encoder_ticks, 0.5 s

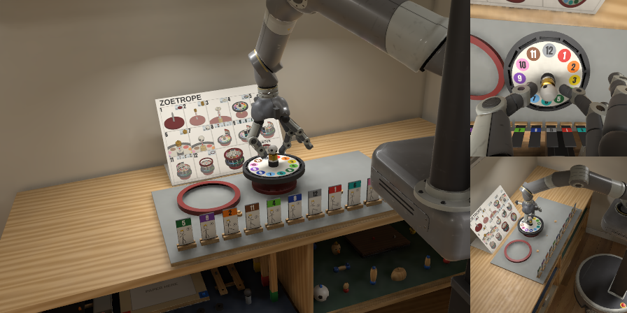R joints -46 57 -35 83 18 61 68, 648 241 892, 1 -4 -100, 13 -99 4, 38, tips 0 -32 175, 30 108 169, 0 29 178, -30 109 169. Torso joints 812. Base. Camera -548 529 1414, 91 -13 -40, -17 -98 -7
1530,2693,1653,2987,2249,2742,2819,38,0,-32,175,30,108,169,0,29,178,-30,109,169,812,0,0,2048

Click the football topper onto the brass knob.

1529,2688,1650,2987,2244,2747,2819,24,0,-24,174,30,122,159,0,17,175,-30,120,160,812,0,0,2048
